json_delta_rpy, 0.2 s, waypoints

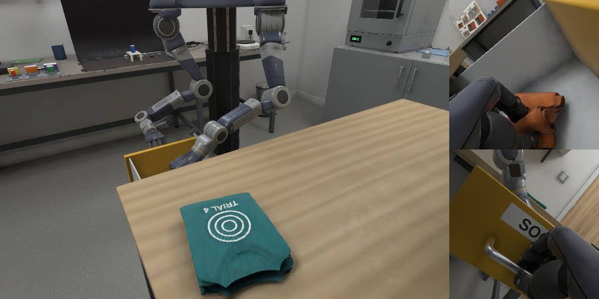R 352 -203 682, 51 36 -78, 65 44 62, 0, tips 15 40 124, 21 55 125, 4 56 125, -13 59 121, -28 58 109. L 510 -119 667, 17 -21 -96, -62 74 -27, 10, tips 16 -29 125, 22 -54 127, 4 -54 127, -13 -49 122, -28 -49 109. Base. Camera 1277 136 1255, -87 -9 -49, -9 100 -2

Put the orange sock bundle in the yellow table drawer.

{"right": {"position": {"x": -0.4, "y": 1.0, "z": 2.3}, "rotation": {"roll": 0.1, "pitch": 0.0, "yaw": 0.0}, "thumb": {"thumb_x": 3.8, "thumb_y": 18.2, "thumb_z": -7.1}, "index": {"index_x": -1.1, "index_y": -8.8, "index_z": -4.1}, "middle": {"middle_x": 0.4, "middle_y": -3.1, "middle_z": -2.1}, "ring": {"ring_x": 0.5, "ring_y": -3.6, "ring_z": -1.6}, "little": {"little_x": 1.0, "little_y": -1.2, "little_z": -0.5}}, "left": {"position": {"x": -0.1, "y": -0.7, "z": 0.3}, "rotation": {"roll": 0.0, "pitch": 0.1, "yaw": 0.0}, "grip": 0.00, "thumb": {"thumb_x": 2.1, "thumb_y": -27.8, "thumb_z": -9.3}, "index": {"index_x": -2.5, "index_y": 16.2, "index_z": -6.8}, "middle": {"middle_x": 0.1, "middle_y": 9.5, "middle_z": -4.3}, "ring": {"ring_x": 0.4, "ring_y": 1.4, "ring_z": -0.2}, "little": {"little_x": 0.1, "little_y": -0.4, "little_z": 0.0}}}
